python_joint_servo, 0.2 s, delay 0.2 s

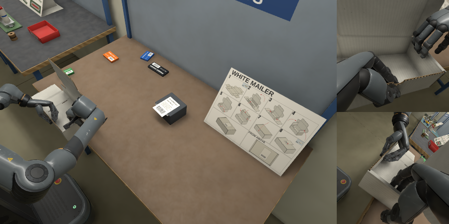R joints 22 60 -49 98 -84 57 105, 404 -133 939, 0 -1 -100, -9 100 -1, 50, tips 17 14 124, 27 81 124, 6 80 125, -16 80 121. L joints -30 23 -41 123 11 -37 50, 327 6 907, -9 -71 -70, -99 -1 14, 0, tips 16 -35 123, 23 -47 124, 6 -51 124, -13 -51 118. Torso joints 816. Base. Camera 284 -877 1811, 42 46 -78, 74 -68 0
right.servo_j([0.386, 1.043, -0.852, 1.710, -1.475, 0.987, 1.840])
right.gripper.move(0.050)
right.move_thumb(0.017, 0.014, 0.124)
right.move_index(0.027, 0.081, 0.124)
right.move_middle(0.006, 0.080, 0.125)
right.move_ring(-0.016, 0.080, 0.121)
left.servo_j([-0.522, 0.401, -0.708, 2.150, 0.200, -0.642, 0.865])
left.gripper.move(0.000)
left.move_thumb(0.016, -0.035, 0.123)
left.move_index(0.023, -0.047, 0.124)
left.move_middle(0.006, -0.051, 0.124)
left.move_ring(-0.013, -0.051, 0.118)
torso.move(0.816)
base.move(0.000, 0.000, 0.000)

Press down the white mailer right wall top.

right.servo_j([0.396, 1.069, -0.840, 1.751, -1.468, 0.999, 1.872])
right.move_index(0.027, 0.079, 0.125)
right.move_middle(0.006, 0.079, 0.125)
right.move_ring(-0.015, 0.080, 0.121)
left.servo_j([-0.521, 0.404, -0.707, 2.150, 0.203, -0.641, 0.864])
left.move_thumb(0.023, -0.069, 0.107)
left.move_index(0.022, -0.022, 0.108)
left.move_middle(0.006, -0.050, 0.123)
left.move_ring(-0.013, -0.048, 0.117)
